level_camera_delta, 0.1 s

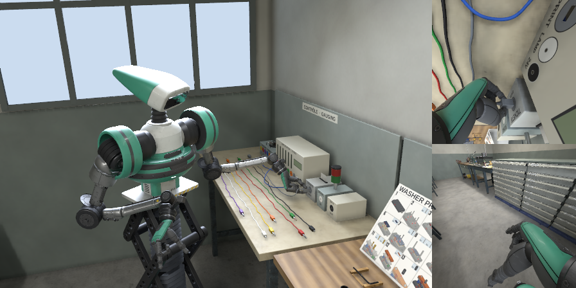R -187 759 1096, 43 80 -41, -70 1 -72, 72, tips 15 -12 123, 15 106 124, 6 43 74, -10 40 66, -22 39 60. L 419 790 1693, 87 14 -48, 22 -97 10, 0, tips 7 -40 122, 15 -65 127, 6 -45 63, -10 -43 56, -22 -42 51. Base. Camera 850, -1 30 95, 100 5 0

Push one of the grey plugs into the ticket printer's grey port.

R501500500500500500499t500500500i500500500m500500500r500500500l500500500 L505498500501500494500t512468483i509547475m500500500r500500500l501501500 B500500500
